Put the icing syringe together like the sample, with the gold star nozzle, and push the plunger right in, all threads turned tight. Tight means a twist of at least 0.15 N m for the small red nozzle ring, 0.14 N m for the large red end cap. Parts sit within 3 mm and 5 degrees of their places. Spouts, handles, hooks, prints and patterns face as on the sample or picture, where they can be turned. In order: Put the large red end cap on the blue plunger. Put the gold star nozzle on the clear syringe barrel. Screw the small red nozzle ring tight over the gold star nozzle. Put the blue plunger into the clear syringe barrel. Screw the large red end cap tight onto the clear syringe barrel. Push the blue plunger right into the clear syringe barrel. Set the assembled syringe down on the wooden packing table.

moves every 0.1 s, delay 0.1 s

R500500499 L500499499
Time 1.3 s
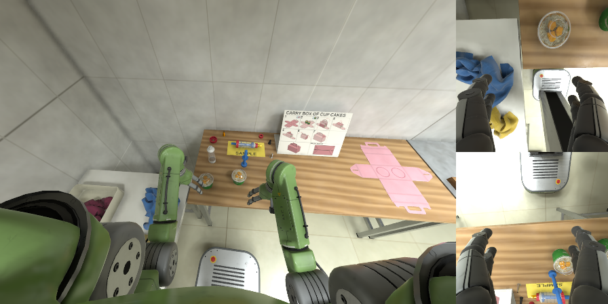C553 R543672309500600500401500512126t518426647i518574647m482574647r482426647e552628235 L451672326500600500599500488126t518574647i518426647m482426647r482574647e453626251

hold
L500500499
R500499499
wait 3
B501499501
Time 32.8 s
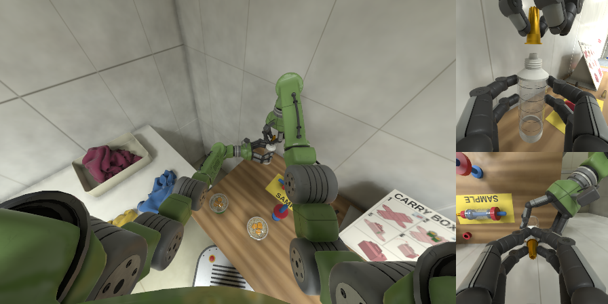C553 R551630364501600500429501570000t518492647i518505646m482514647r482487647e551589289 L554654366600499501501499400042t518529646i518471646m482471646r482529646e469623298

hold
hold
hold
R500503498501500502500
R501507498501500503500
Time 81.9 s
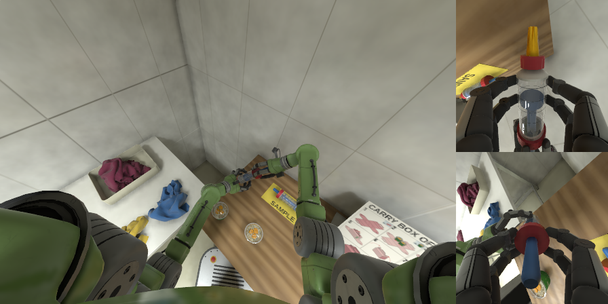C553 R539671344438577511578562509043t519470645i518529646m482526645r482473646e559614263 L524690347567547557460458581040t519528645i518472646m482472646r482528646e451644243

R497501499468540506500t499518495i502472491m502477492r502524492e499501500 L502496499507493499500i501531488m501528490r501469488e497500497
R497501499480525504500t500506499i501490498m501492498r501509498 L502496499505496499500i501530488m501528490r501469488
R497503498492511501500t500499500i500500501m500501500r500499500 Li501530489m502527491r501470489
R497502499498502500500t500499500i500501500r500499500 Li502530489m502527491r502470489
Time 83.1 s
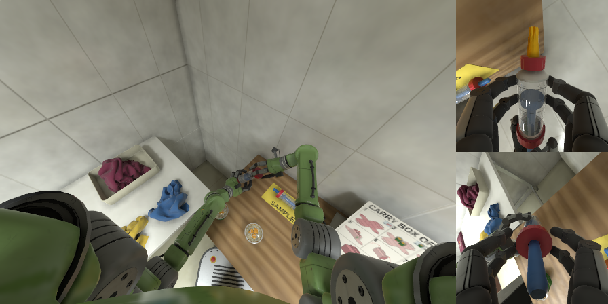C553 R539671345438577512577557529061t519461646i518538646m482538646r482462646e558619262 L525690347561541568452451573040t518528646i518472646m482472646r482528646e449644240

R500499500539452492500 Li502529489m502528490r502471489
R501499499539452492500e500514501 Li502529489m502528490r502471489
R500499498538452492500 Lt500479493i502529489m502528490r502471489
R500499499538452493500 Li502529489m502528490r502471489
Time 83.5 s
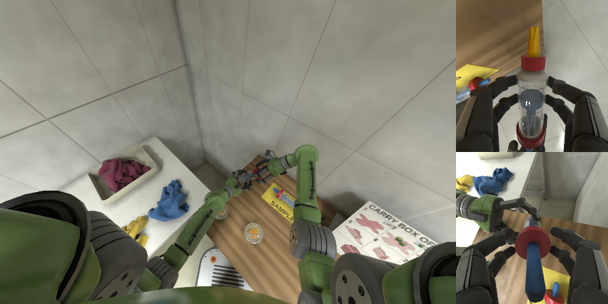C553 R539671345438578512536514592061t519462647i518538646m482538647r482462647e558623262 L525689347561541568452451573040t518528646i518472646m482472646r482528646e449644240

R500498500538452493500 Li502529489m502528490r502471489
R500499499538452493500 Li502529489m502528490r502471489
R500498499539452492500 Li502529489m502528490r502471489
R500499499539452493500e500507500 Li502529489m502528490r502471489e501492502
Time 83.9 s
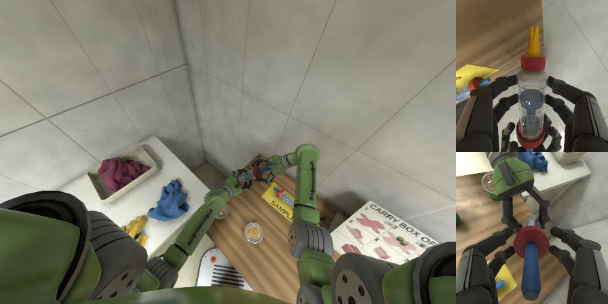C553 R539669345438577512468461587061t519462647i518538646m482538647r482462647e558627263 L525688347561541568452451573040t518528646i518472646m482472646r482528646e449644240

R500499499538452493500e501510502 Li502529489m502528490r502471489
R500499499538452492500 Li501529489m502528490r501471489e501496500
R500500498538452492500 L499500498i501529489m501528490r501471489
R500497499539452493500 Li501529489m501528490r501471489
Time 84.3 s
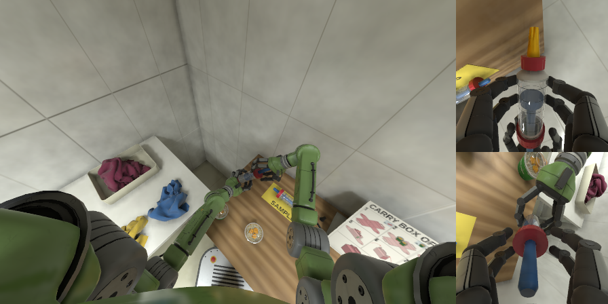C553 R539670345438577512424437516061t519462647i518538646m482538647r482462647e559631263 L525689347561541568452451573040t518528646i518472646m482472646r482528646e449643240

R500499498539452493500 Li501529489m501528490r501471489
R500499499539452492500 Li501529489m501528490r501471489
R500499499538452492500 Li501529489m501528490r501471489
R500499499538452492500 Li501529489m501528490r501471489
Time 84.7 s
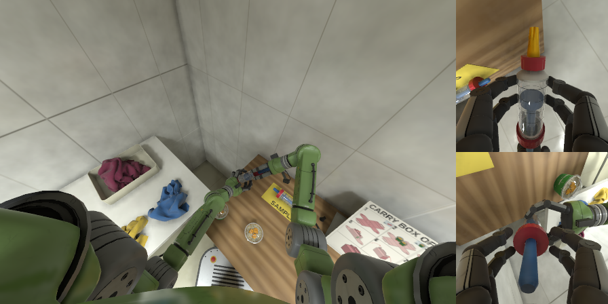C553 R539670345438577512437460434061t519462647i518538646m482538647r482462647e559635264 L525689347561541568452451573040t518528646i518472646m482472646r482528646e449643240

R500499499538452493500 Li501529489m501528490r501471489
R500498499539452493500 Li501529489m501528490r501471489
R501499499539453493500t499503500i500497500m500497500r500503500 Li501529489m501528490r501471489
R500499499536456493500t499508500i500492500m500492500r500508500 L500499499i501529489m501528490r501471489
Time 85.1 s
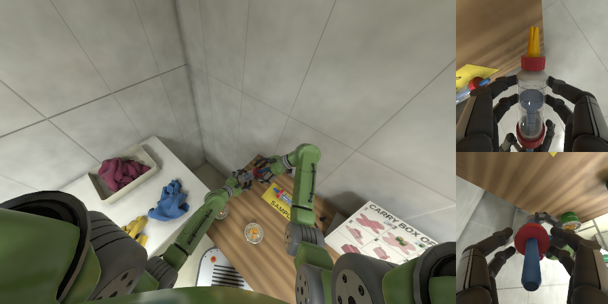C553 R540669345438577512505519402061t519462647i518538646m482538647r482462647e559638264 L525689347561541568452451573040t518528646i518472646m482472646r482528646e449642240

R500499498530462494500t500503500i500496500m500496500r500504500
R500499498518477496500t500512497i500483496m500482496r500518496
R500499499507491499500t500504500i500497500m500496500r500504500
Rt500501500i500498500m500498500
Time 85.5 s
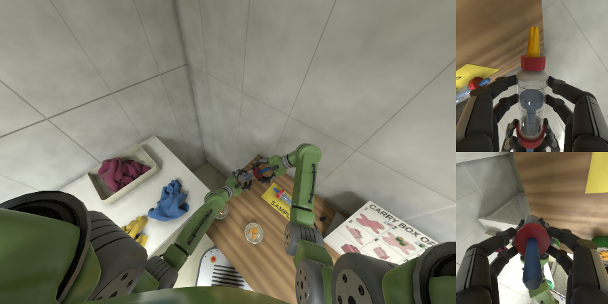C553 R540669344438578512546548425047t518468646i518531646m482530646r482470646e559639265 L525689347561541568452451573040t518528646i518472646m482472646r482528646e449642240

Rt500512497i500482496m500484496r500517496
R499499499498503500500t500523492i500467488m500468488r500532488
R499499499488515502500t500520494i500471491m500473490r500527490
R500499499477530504500t500515496i500478494m500479494r500520494
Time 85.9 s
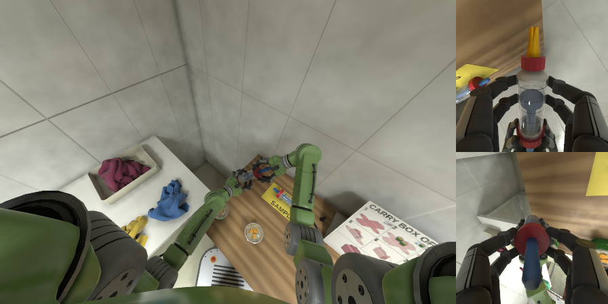C553 R540669345438577512546548426044t519470646i518530646m482528646r482473646e559639265 L525689347561541568452451573040t518528646i518472646m482472646r482528646e449642240

R500499499468541506500t499511498i500482496m500484496r500515496
R500499499464545507500t499509498i500485497m500487497r500512497e500498500
R500499499463547507500t499508498i500487497m500489497r500510497
R500499499462548507500t500507499i500489498m500490498r500509498
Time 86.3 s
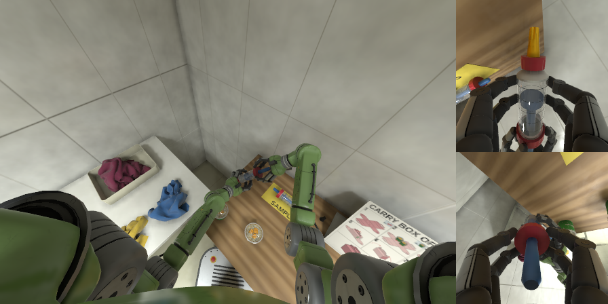C553 R540669345438577512489506401045t518470646i518530646m482528646r482473646e559637264 L525688347562541568452451573040t518528646i518472646m482472646r482528646e449642240

R499499499462548507500i500490498m500492498r500508498
R499499499462548507500t500506498i500491498r500508498
R500500499462548508500t500506498m500493498r500507498
R500500499462548508500i500492499m500494499
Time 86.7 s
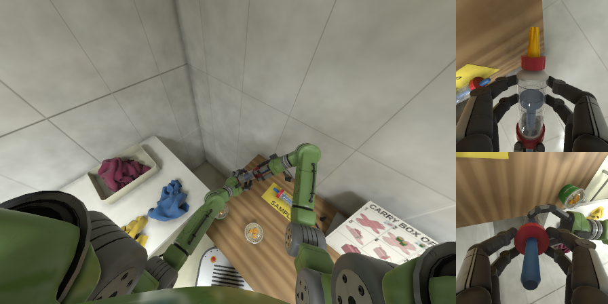C553 R540669345438578512438461432045t519469647i518530646m482528646r482472646e559635264 L525688347562541567452451573040t518528646i518472646m482472646r482528646e449642240

R500499499462548507500t500506499
R499499499461548507500
R499500499462548507500r500506499 L499499499500499500500
R499499499462548507500
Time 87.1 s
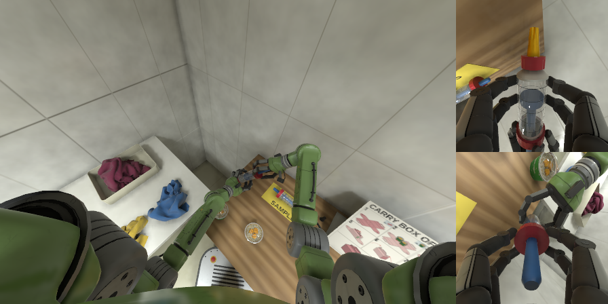C553 R540669345438578512424437513046t519469646i518531646m482528646r482472646e559631263 L525688347562541567452451573040t518528646i518472646m482472646r482528646e449642240

R500499498462548507500e500494499
R499499499462548508500m500494499
R499500499462548508500i500493499
R499500499462548507500
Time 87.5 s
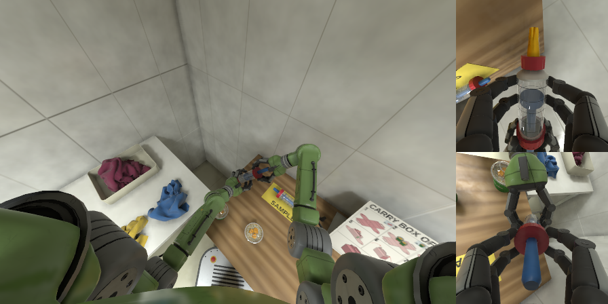C553 R540669345438578512465459584045t519469646i518530646m482528646r482471646e559628263 L525688347561541568452451573040t518528646i518472646m482472646r482528646e449642240

R499499499462548507500
R499499499462548507500
R499499499462548508500
R499499499462548508500
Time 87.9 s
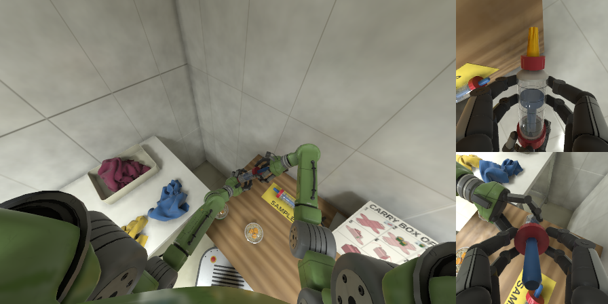C553 R540669345438578512533512594045t519469646i518530646m482528646r482471646e558623263 L525688347561541568452452573040t518528646i518472646m482472646r482528646e449642240

R499499499462547507500 L500500499
R499499500462547507500
R499499500462548507500e500490501
R499499499463548507500
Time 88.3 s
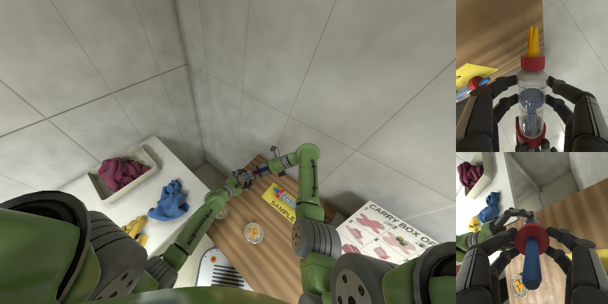C553 R539669345438578511576555535045t519469646i518531646m482529646r482472646e559617263 L525688347561541568451452573040t518528646i518472646m482472646r482528646e449642240

R499499499465544507500
R500500499469538506500
R500499500481524504500t500505499r500503499 Li500528490r500469488
R500500499492510501500 Li500526491
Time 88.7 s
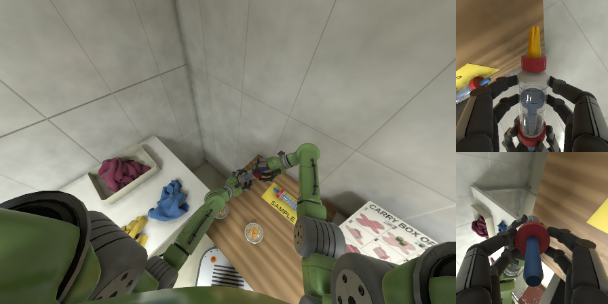C553 R539670345438577511568561458047t519469646i518532647m482528646r482474646e559613263 L525689347562541567452452574039t518529646i518474644m482474645r482529647e449642241

R500500499498503500500 L499499500502499500500
hold
R499499499
Rt500504500i500495499m500495499 L499499499502498500500m500525492r500468487
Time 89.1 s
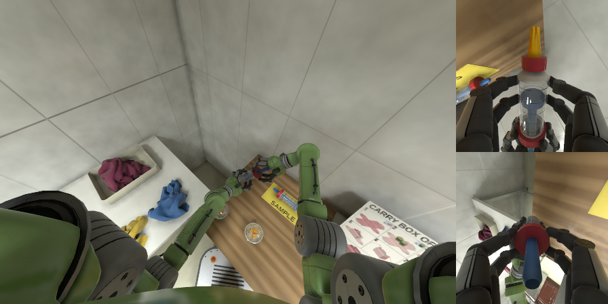C553 R539670345438577512563559449045t519469646i518530647m482529647r482472646e559613263 L525689347562541567453451573039t518529646i518474645m482474645r482529646e449642241

R499499499499502500500t500501500i500498500m500498500r500501500
Rt500499500i500501500m500501500r500499500
R500500499498502500500t500498500i500501500m500501500r500499500
R499501499t500498500i500502500m500501500r500498500
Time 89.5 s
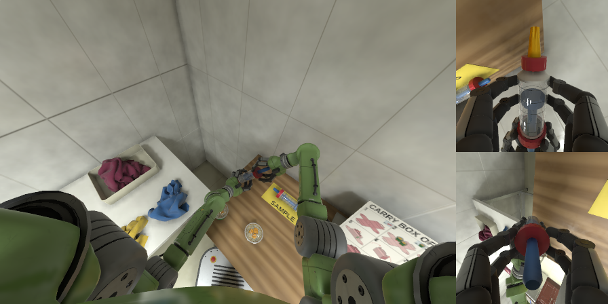C553 R539670345438577512563558449046t519469647i518531647m482530647r482471646e559613263 L525688347561541568452451573039t518529646i518474645m482474645r482529646e449642240

R497503500500500500500t500497500i500502500m500502500r500497500
R494506500502498500500t500495500i500505500m500507500r500492500
R491509500504495499500t500493500i500507500m500509500r500490500
R490511500506493499500t500495500
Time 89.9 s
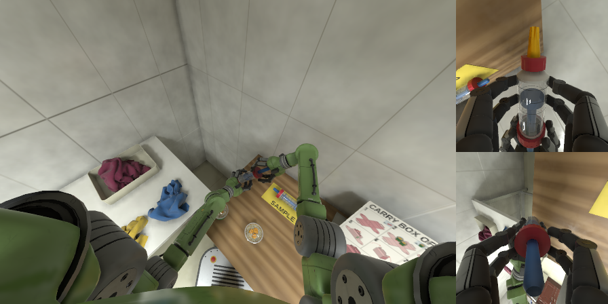C553 R538671345438577512563558449053t519465647i518534647m482533647r482468646e558613263 L525689347561540569451450572039t518528646i518473645m482473645r482528646e449642240

R489512501507492499500
R490512501506493499500 L499499499499501499500
R489512501504495499500 L500497500500501499500
R489513500502497499500
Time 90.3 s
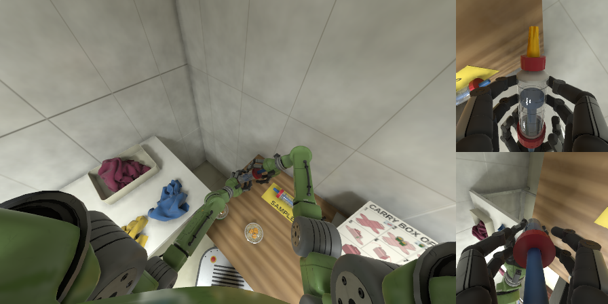C553 R535676346438577512569561461063t519460647i518540647m482540647r482460646e557616264 L524689347561541568452451572039t518528646i518473645m482473646r482528646e449642240

R490512500
R491511499
R491510499
R492510499
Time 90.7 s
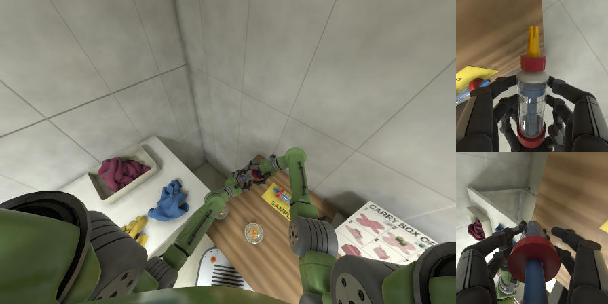C553 R531680347438578512570561464064t519460647i518540647m482540647r482460646e556618264 L524690347561541568452451573039t518528646i518473645m482473646r482528646e449643240

hold
R497504498
hold
hold
R501498497
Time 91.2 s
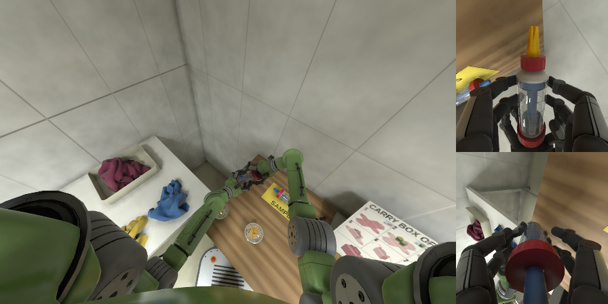C553 R530682347438578512570562464064t519460647i518540647m482540647r482460646e556618264 L524690347561541568452451573039t518528646i518473645m482473646r482528646e449643240

R506492496
R514482495
R521473494
R529463493
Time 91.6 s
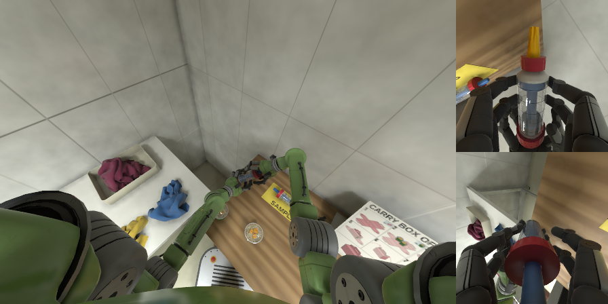C553 R533678346438578512570561464064t519460647i518540647m482540647r482460646e557617264 L525689347561540568452451572039t518528646i518473645m482473646r482528646e449643240

R534457492e510489499 L500501498499500501500
R538458492e511492502 L501507495494499505500e501499500
R538464493 L502514492488498510500
R532477494 L502518492481496516500
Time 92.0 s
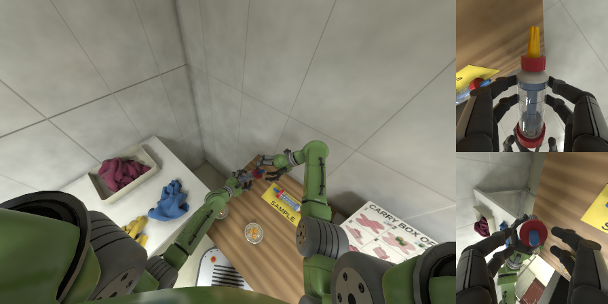C553 R546662344438578512570561464064t519460647i518540647m482540647r482460646e560612263 L525690347560544567453452574039t518528646i518473645m482473646r482528646e449642241

R524487496e509498505 L502520492475495522500
R513496497 L502520492472493525500
L502521492471493526500t501479493i500527491m500527491r500470488
L502523493471493527500
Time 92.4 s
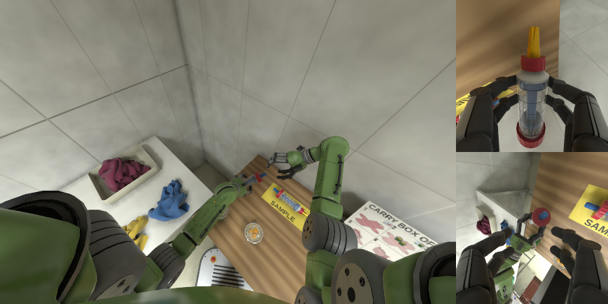C553 R557656342438578512570561464064t519460647i518540647m482540647r482460646e564611264 L525700343538577550459465584039t518528646i518473645m482473646r482528646e455639251

L502522494473494526500
L502519495480495519500
L501516496488497511500
L500513497
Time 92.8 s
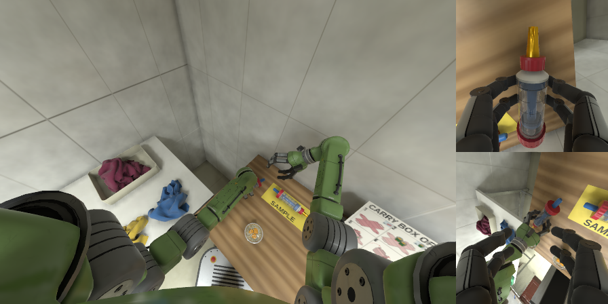C553 R557656342438578512570561464064t519460647i518540647m482540647r482460646e564611263 L525710340505598521460482590039t519528646i518472646m482472646r482528646e472633269

L499509498
L498506498
Le503493505
L500499500t500480493r500471489
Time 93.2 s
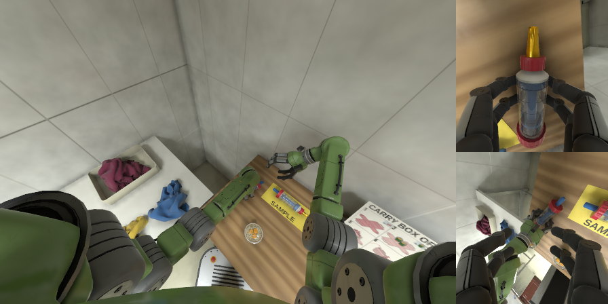C553 R557656342438578512570561464064t519460647i518540647m482540647r482460646e564611264 L525715339500599517460485590039t519528646i518472646m482472646r482528646e475632273

hold
Lt500485495i500521494m500520494r500478492
L499499499500501500500t500495499i500507499m500507499r500492498
Lt500501500i500499500m500499500r500501500
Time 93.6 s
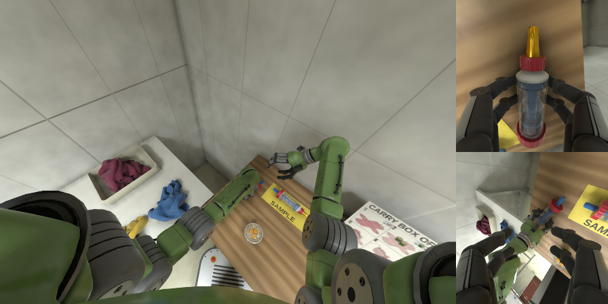C553 R557656342438578512570561464064t519460647i518540647m482540647r482460646e564611264 L525715339500599517460485590039t519528646i518472646m482472646r482528646e476631273

L499499499500501500500t500501500r500501500
Lt500502500i500499500m500499500r500501500
Lt500502500i500499500m500499500r500502500
L499498499t500506500i500494500m500494500r500506500
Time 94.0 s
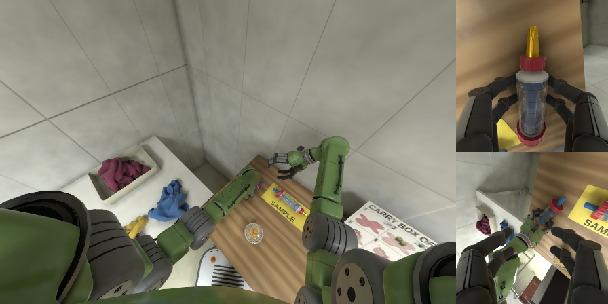C553 R557656342438578512570561464064t519460647i518540647m482540647r482460646e564611264 L525715339500599516461485591044t519530646i518470646m482470646r482530646e476631273

L499492498t500509500i500491500m500490500r500510500
R499499499 L499483496m500492500r500508500
L499470495
L499461495t500501500
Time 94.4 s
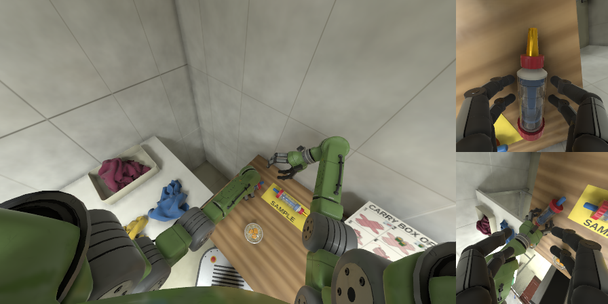C553 R557656342438578512570561464064t519460647i518540647m482540647r482460646e564611264 L525712339501599517461485591060t519538646i518462646m482462646r482539646e475631272

L499455497t500501500
L499456497t500500501
L499464498
L500474498
